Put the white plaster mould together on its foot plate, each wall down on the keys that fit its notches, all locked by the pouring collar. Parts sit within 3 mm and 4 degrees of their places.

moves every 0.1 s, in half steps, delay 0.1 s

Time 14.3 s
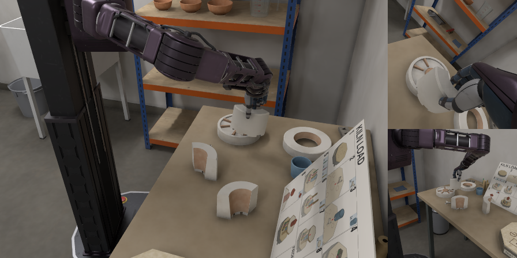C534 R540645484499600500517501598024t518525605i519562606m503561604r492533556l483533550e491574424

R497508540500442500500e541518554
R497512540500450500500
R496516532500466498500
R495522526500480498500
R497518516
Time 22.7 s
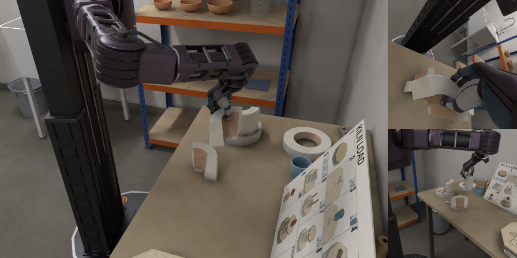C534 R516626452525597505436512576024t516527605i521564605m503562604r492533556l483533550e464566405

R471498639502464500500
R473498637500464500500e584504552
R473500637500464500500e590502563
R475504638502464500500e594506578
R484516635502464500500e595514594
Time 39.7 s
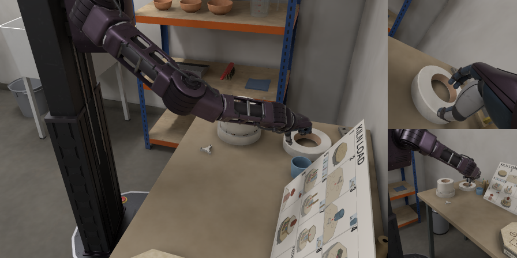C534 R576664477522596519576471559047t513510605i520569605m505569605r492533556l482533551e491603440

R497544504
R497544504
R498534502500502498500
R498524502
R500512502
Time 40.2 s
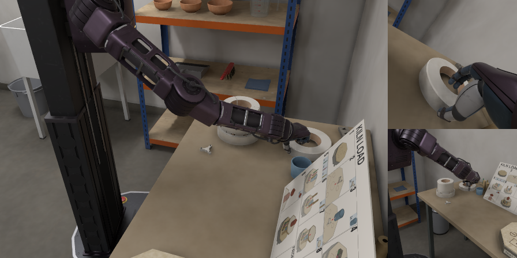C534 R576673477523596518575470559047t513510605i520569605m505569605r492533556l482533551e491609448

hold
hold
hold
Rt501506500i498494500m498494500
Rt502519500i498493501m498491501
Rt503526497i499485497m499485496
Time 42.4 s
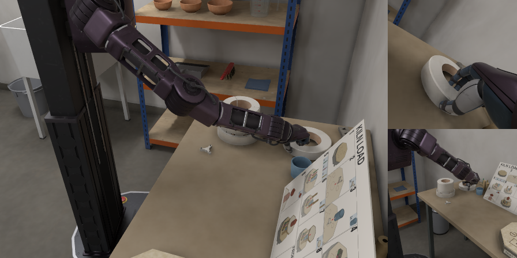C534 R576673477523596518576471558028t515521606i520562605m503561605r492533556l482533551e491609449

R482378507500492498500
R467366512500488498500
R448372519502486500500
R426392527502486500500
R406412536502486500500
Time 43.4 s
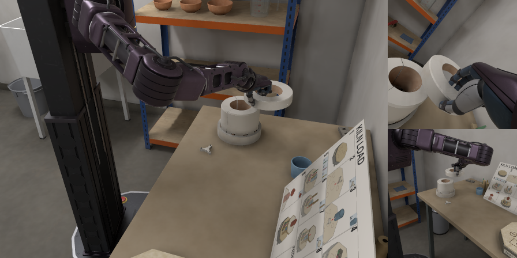C534 R542636490520596522563471572028t515521606i520562605m503561605r492533556l482533551e479582415

R408518536500492498500
R439524526500494498500
R465524514
R486516508
R495506505502500500500
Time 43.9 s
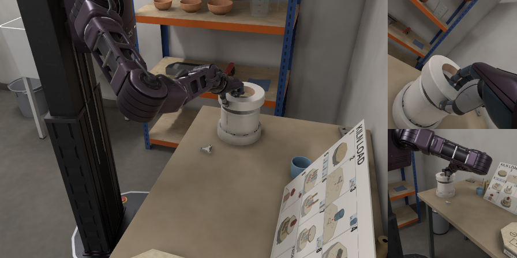C534 R525641496519596522559471575028t515521606i520562605m503561605r492533556l482533551e470590413

hold
hold
hold
R500500502
R500504502502500498500
R500508502
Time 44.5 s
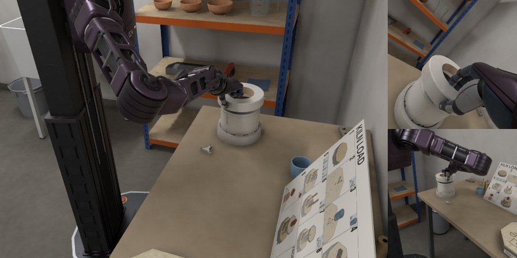C534 R525642496519596523559471575028t515521606i520562605m503561605r492533556l482533551e470591413

R498508502
R498508502502500500500
R500510502
R500510502
R500510502
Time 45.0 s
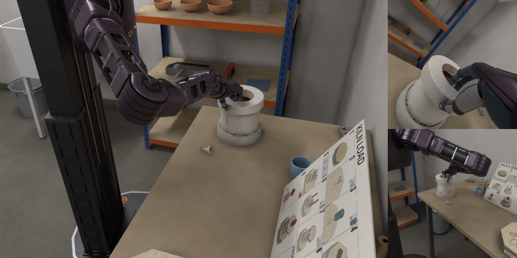C534 R525644496518595524559470575028t515521606i520562605m503561605r492533556l482533551e470592414

R500508502
R498508502
R498510502
R498510502
R500506502
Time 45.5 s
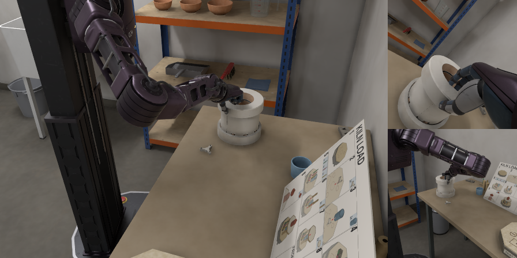C534 R525647496518595524559470575028t515521606i520562605m503561605r492533556l482533551e470594414

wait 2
R499504504500500500500t501525492i499488497m500489496
Rt500509498i500496499m500496499
Rt500499500i500501500m500501500
R500502502t500497500i500503500m500503500
Rt500495500i500505500m500505500
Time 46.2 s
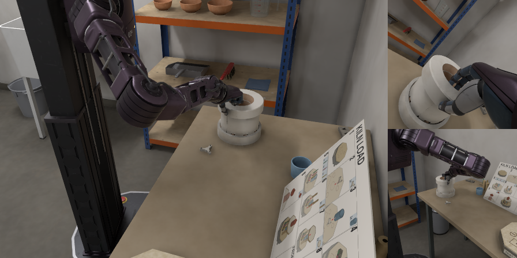C534 R525648496518595524559470575032t515519606i520563605m503563605r492533556l482533551e470594415

Rt499487499i500511500m501511500
Rt498489498i500508500m502508500
Rt498494499i500501500m502501500
Rt499500499
Rt499502500
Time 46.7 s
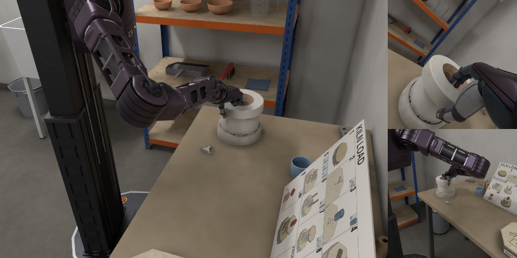C534 R525648496518595524559470575051t513508604i520571605m505571605r492533556l482533551e470594415

hold
R500500502i500499500
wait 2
R500482502
R500460502
R496430497
R490412490
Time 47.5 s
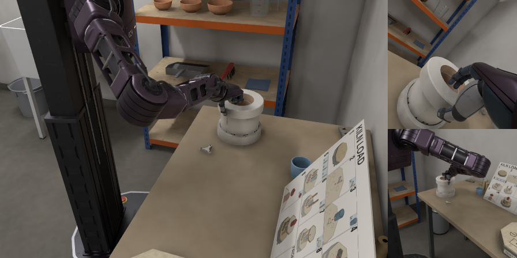C534 R525645496518595524559470575047t513509604i520569605m505569605r492533556l482533551e470593414

R476410475
R465420459
R458442450
R460464452
R466482461
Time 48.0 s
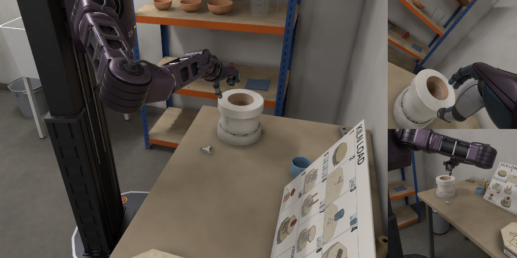C534 R520626489519595524559470575047t513509604i520569605m505569605r492533556l482533551e462579406

R476490473
hold
hold
hold
R500500502
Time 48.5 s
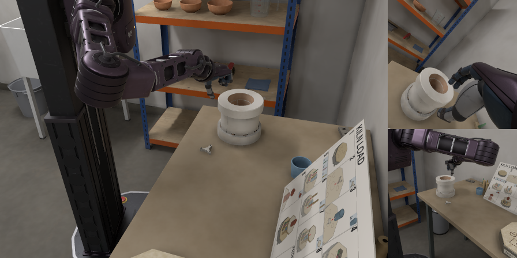C534 R515623482518595524559470575047t513509604i520569605m505569605r492533556l482533551e454575403

hold
hold
hold
hold
hold
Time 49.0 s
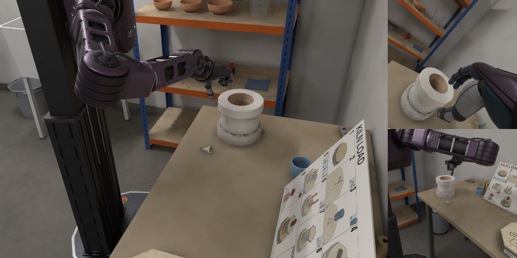C534 R514623482518595524559470575047t513509604i520569605m505569605r492533556l482533551e454575403

hold
hold
hold
hold
hold
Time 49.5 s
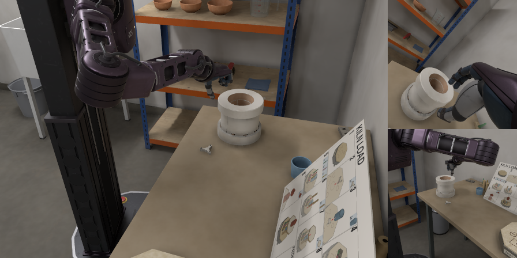C534 R515623482518595524559470575047t513509604i520569605m505569605r492533556l482533551e454575403

done
